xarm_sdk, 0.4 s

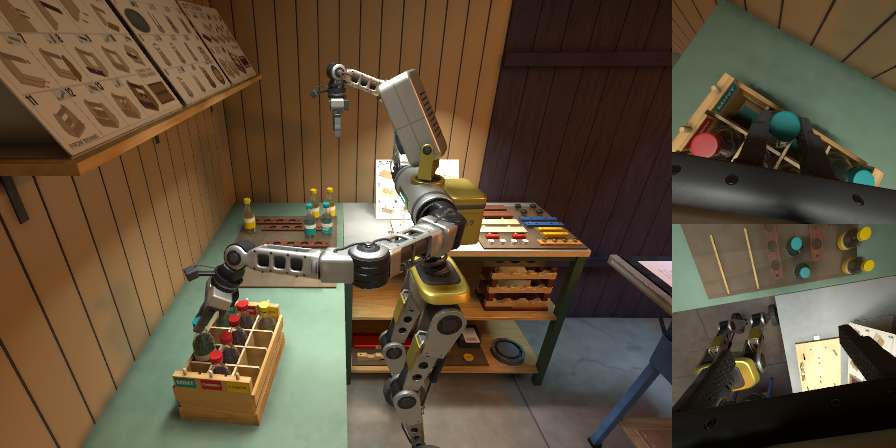R 301 -356 508, 0 0 -100, 0 -100 0, 110. L 675 359 214, 55 11 -82, 20 -98 0, 28. Base. Camera 386 1064 826, -5 -89 -45, -100 6 0
right.set_servo_cartesian([301.3, -355.6, 508.0, 179.9, 0.0, 0.0])
right.set_gripper_position(850)
left.set_servo_cartesian([674.6, 358.9, 213.7, 179.8, -34.4, 11.5])
left.set_gripper_position(215)
base.move(0.0, 0.0, 0.0)

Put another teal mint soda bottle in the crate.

right.set_servo_cartesian([301.0, -356.0, 507.9, 179.9, 0.0, 0.0])
left.set_servo_cartesian([673.5, 358.6, 175.0, 179.9, -34.4, 11.4])
left.set_gripper_position(137)
